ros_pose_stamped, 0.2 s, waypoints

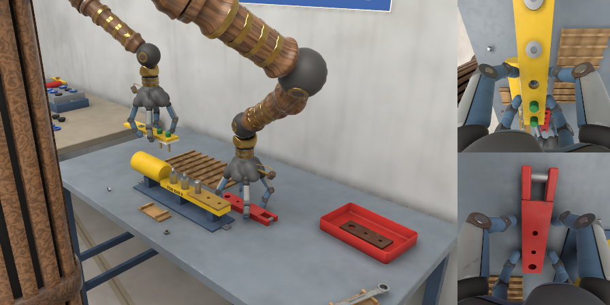R 595 -63 18, 0 0 -100, -74 67 0, 102, tips 0 -61 179, 61 0 179, 0 61 179, -61 0 179. L 522 322 195, 0 0 -100, 71 70 0, 80, tips 0 50 178, 50 -1 178, 1 -49 178, -49 2 178. Base. Camera -339 -927 735, 65 65 -38, 71 -71 0
right_pose: {position: {x: 0.5955, y: -0.0634, z: 0.0183}, orientation: {x: -0.407, y: 0.913, z: 0.000, w: 0.001}}
right_gripper: {position: 0.1023}
right_thumb: {thumb_x: 0.0000, thumb_y: -0.0607, thumb_z: 0.1790}
right_index: {index_x: 0.0605, index_y: 0.0000, index_z: 0.1788}
right_middle: {middle_x: 0.0001, middle_y: 0.0612, middle_z: 0.1788}
right_ring: {ring_x: -0.0610, ring_y: 0.0000, ring_z: 0.1789}
left_pose: {position: {x: 0.5220, y: 0.3220, z: 0.1948}, orientation: {x: -0.385, y: -0.923, z: 0.000, w: 0.002}}
left_gripper: {position: 0.0798}
left_thumb: {thumb_x: 0.0000, thumb_y: 0.0504, thumb_z: 0.1785}
left_index: {index_x: 0.0497, index_y: -0.0010, index_z: 0.1784}
left_middle: {middle_x: 0.0013, middle_y: -0.0490, middle_z: 0.1781}
left_ring: {ring_x: -0.0491, ring_y: 0.0017, ring_z: 0.1782}
base: {forward: 0.0000, left: 0.0000, turn_left: 0.000}

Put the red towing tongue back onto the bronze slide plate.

right_pose: {position: {x: 0.5953, y: -0.0634, z: 0.0167}, orientation: {x: -0.407, y: 0.913, z: 0.000, w: 0.003}}
right_thumb: {thumb_x: 0.0000, thumb_y: -0.0613, thumb_z: 0.1791}
right_index: {index_x: 0.0607, index_y: 0.0000, index_z: 0.1791}
right_middle: {middle_x: 0.0005, middle_y: 0.0618, middle_z: 0.1785}
right_ring: {ring_x: -0.0615, ring_y: -0.0002, ring_z: 0.1784}
left_pose: {position: {x: 0.5220, y: 0.3220, z: 0.1985}, orientation: {x: -0.385, y: -0.923, z: -0.003, w: 0.003}}
left_gripper: {position: 0.0646}
left_thumb: {thumb_x: 0.0000, thumb_y: 0.0368, thumb_z: 0.1742}
left_index: {index_x: 0.0310, index_y: 0.0105, index_z: 0.1712}
left_middle: {middle_x: -0.0105, middle_y: -0.0319, middle_z: 0.1721}
left_ring: {ring_x: -0.0321, ring_y: -0.0102, ring_z: 0.1722}
base: {forward: 0.0001, left: 0.0000, turn_left: 0.000}
